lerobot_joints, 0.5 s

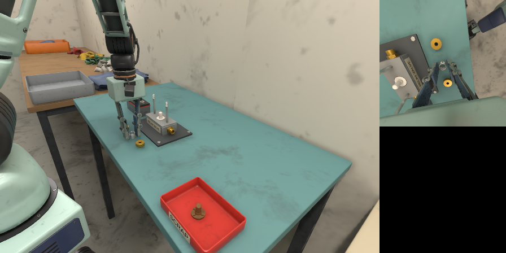R joints 24 23 45 126 -26 40 -31, 393 101 876, 0 0 -100, -94 34 0, 27. Torso joints 307. Base. Camera -9 -376 1220, 75 46 -47, 54 -84 3
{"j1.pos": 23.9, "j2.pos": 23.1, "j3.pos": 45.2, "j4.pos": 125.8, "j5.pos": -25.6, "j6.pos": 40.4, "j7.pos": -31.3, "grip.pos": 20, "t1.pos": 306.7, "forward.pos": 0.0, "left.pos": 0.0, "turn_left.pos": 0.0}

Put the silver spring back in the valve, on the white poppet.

{"j1.pos": 24.5, "j2.pos": 22.4, "j3.pos": 45.8, "j4.pos": 125.7, "j5.pos": -24.7, "j6.pos": 41.0, "j7.pos": -32.0, "grip.pos": 12, "t1.pos": 306.7, "forward.pos": -0.1, "left.pos": 0.0, "turn_left.pos": 0.0}
